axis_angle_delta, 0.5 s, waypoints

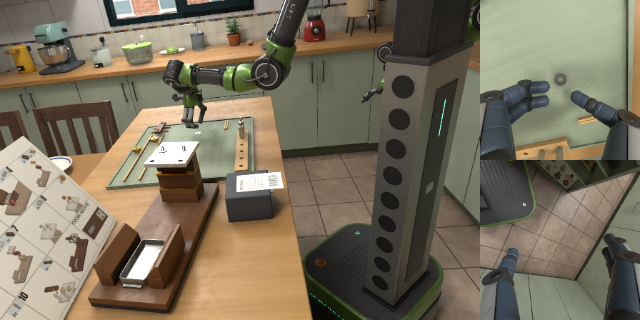R 151 -224 856, 42 -2 -91, 91 -4 42, 126, tips 0 -75 146, 12 74 147, -12 74 147. L 534 405 902, 0 0 -100, 45 -89 0, 28, tips 0 23 130, 12 -22 131, -12 -22 131. Base. Camera -565 978 1386, 73 -50 -47, -61 -78 -11

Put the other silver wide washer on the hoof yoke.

right position: 0.0 0.0 0.0; index: 0.0 0.0 0.0; middle: 0.0 0.0 0.0
left position: -0.1 0.0 -3.8; rotation: 0.64 -0.09 -0.76 0.7; thumb: 0.0 0.0 0.0; index: 0.0 0.0 0.0; middle: 0.0 0.0 0.0
base: 0.0 0.0 0.0
